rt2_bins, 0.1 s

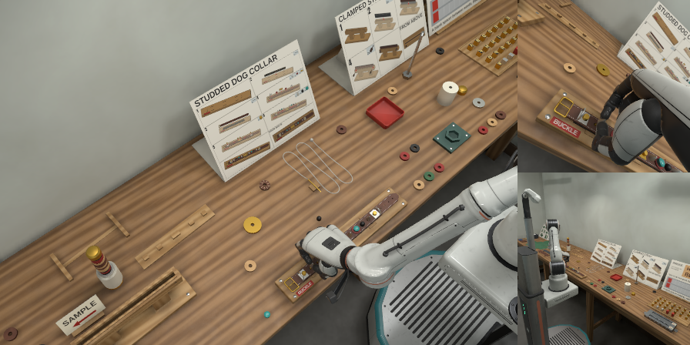R 418 466 46, 7 1 -100, 100 -3 7, 0, tips 25 51 155, 27 78 157, 9 64 89, -14 60 80, -31 59 72. Base. Camera 135 929 1361, 40 -36 -85, -67 -74 0

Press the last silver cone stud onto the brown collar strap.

0 128 129 125 128 128 128 255 128 128 128 128 128 128 128 128 128 128 128 128 128 128 128 128 128 128
